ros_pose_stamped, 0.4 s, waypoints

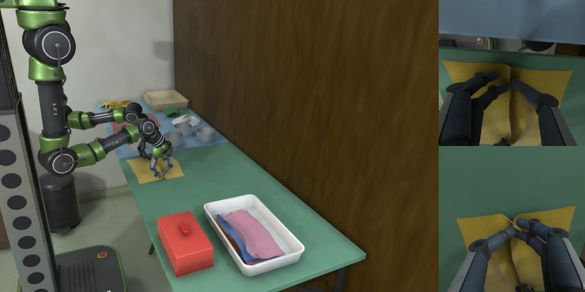R 436 -111 816, -2 1 -100, -100 1 2, 0, tips 0 1 143, 12 15 144, -12 12 146. L 431 84 818, -1 0 -100, 100 -1 -1, 12, tips 0 8 146, 12 -30 146, -12 -12 147. Base. Camera 121 -1390 1523, 38 83 -40, 91 -40 3
right_pose: {position: {x: 0.4358, y: -0.1112, z: 0.8164}, orientation: {x: 0.703, y: -0.711, z: -0.008, w: 0.004}}
right_gripper: {position: 0.0000}
right_thumb: {thumb_x: 0.0000, thumb_y: 0.0005, thumb_z: 0.1429}
right_index: {index_x: 0.0115, index_y: 0.0153, index_z: 0.1437}
right_middle: {middle_x: -0.0115, middle_y: 0.0118, middle_z: 0.1458}
left_pose: {position: {x: 0.4312, y: 0.0836, z: 0.8178}, orientation: {x: -0.709, y: -0.705, z: 0.005, w: 0.004}}
left_gripper: {position: 0.0119}
left_thumb: {thumb_x: 0.0000, thumb_y: 0.0079, thumb_z: 0.1462}
left_index: {index_x: 0.0115, index_y: -0.0298, index_z: 0.1465}
left_middle: {middle_x: -0.0115, middle_y: -0.0124, middle_z: 0.1473}
base: {forward: 0.0000, left: 0.0000, turn_left: 0.000}

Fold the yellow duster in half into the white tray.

right_pose: {position: {x: 0.4360, y: -0.1116, z: 0.8161}, orientation: {x: 0.703, y: -0.711, z: -0.004, w: 0.006}}
right_thumb: {thumb_x: 0.0000, thumb_y: 0.0161, thumb_z: 0.1333}
right_index: {index_x: 0.0115, index_y: 0.0105, index_z: 0.1414}
right_middle: {middle_x: -0.0115, middle_y: -0.0060, middle_z: 0.1389}
left_pose: {position: {x: 0.4304, y: 0.0843, z: 0.8145}, orientation: {x: -0.708, y: -0.706, z: 0.008, w: 0.004}}
left_gripper: {position: 0.0000}
left_thumb: {thumb_x: 0.0000, thumb_y: -0.0096, thumb_z: 0.1378}
left_index: {index_x: 0.0115, index_y: -0.0169, index_z: 0.1435}
left_middle: {middle_x: -0.0115, middle_y: 0.0017, middle_z: 0.1411}
base: {forward: 0.0000, left: -0.0004, turn_left: 0.000}
